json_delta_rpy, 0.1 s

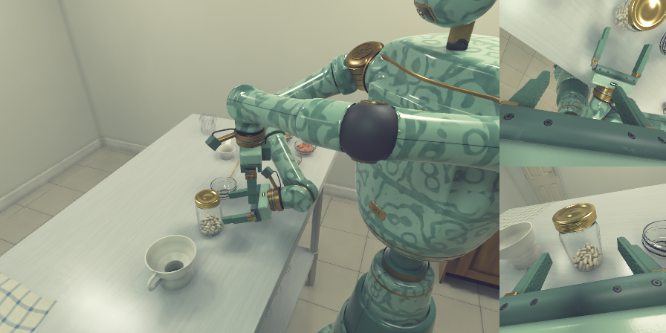R 444 -251 86, 86 -44 -25, -46 -89 0, 102. L 415 -138 230, -1 0 -100, -36 -93 0, 97. Camera 653 512 729, -28 -79 -54, -93 36 -4

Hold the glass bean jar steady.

{"right": {"position": {"x": 10.0, "y": -4.7, "z": -2.8}, "rotation": {"roll": -0.3, "pitch": -0.7, "yaw": 0.0}}}
